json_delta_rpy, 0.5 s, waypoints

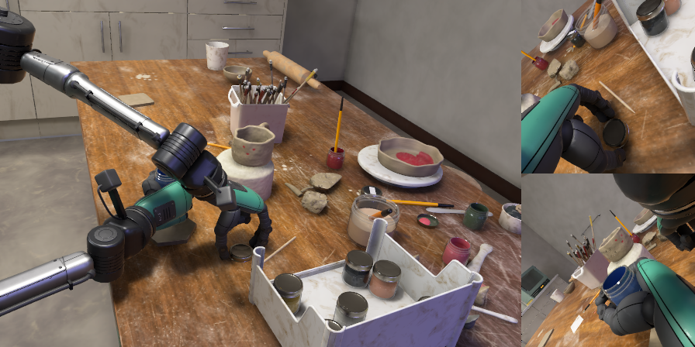R 528 18 89, 10 99 -5, 99 -9 9, 0, tips 17 41 122, 24 49 124, 4 46 122, -12 47 122, -27 49 109. L 625 -135 15, 1 -1 -100, -98 -19 0, 46, tips 15 -16 125, 24 -77 126, 7 -77 125, -10 -41 65, -22 -40 58. Camera 378 -706 506, 37 79 -49, 92 -38 9

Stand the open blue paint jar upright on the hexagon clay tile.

{"right": {"rotation": {"roll": -0.1, "pitch": 0.0, "yaw": 0.0}, "thumb": {"thumb_x": 4.6, "thumb_y": 9.7, "thumb_z": -2.8}, "index": {"index_x": -4.5, "index_y": -13.2, "index_z": -6.3}, "ring": {"ring_x": 0.0, "ring_y": 0.7, "ring_z": 0.0}, "little": {"little_x": 0.1, "little_y": 0.0, "little_z": 0.0}}, "left": {"position": {"x": -0.7, "y": 1.2, "z": 109.2}, "rotation": {"roll": 0.1, "pitch": 0.3, "yaw": -0.4}, "grip": 0.52, "thumb": {"thumb_x": -0.1, "thumb_y": 0.4, "thumb_z": -0.2}, "index": {"index_x": 0.0, "index_y": -0.8, "index_z": 0.0}, "middle": {"middle_x": 0.0, "middle_y": -2.0, "middle_z": 0.0}, "ring": {"ring_x": 0.0, "ring_y": 1.1, "ring_z": 0.6}, "little": {"little_x": 0.1, "little_y": -0.1, "little_z": 1.4}}}
